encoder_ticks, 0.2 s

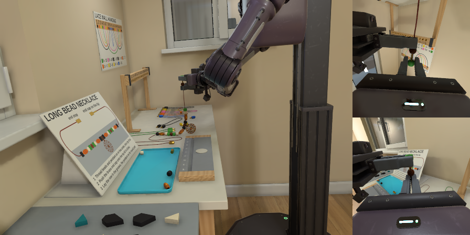R joints -36 53 -13 113 3 31 -148, 406 -175 232, 71 70 -1, 70 -71 -1, 4. L joints 39 20 -106 103 53 -19 31, 406 -171 280, 71 -71 0, 71 71 0, 17. Torso joints 836. Base. Camera 305 1141 417, 11 -96 -24, -99 -9 -8
1642,2656,1896,3336,2083,2400,368,4,2490,2271,839,3223,2652,1836,2402,17,836,0,0,2048

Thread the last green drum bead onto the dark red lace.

1642,2656,1896,3336,2083,2400,368,0,2485,2269,838,3212,2652,1844,2406,9,836,0,0,2048
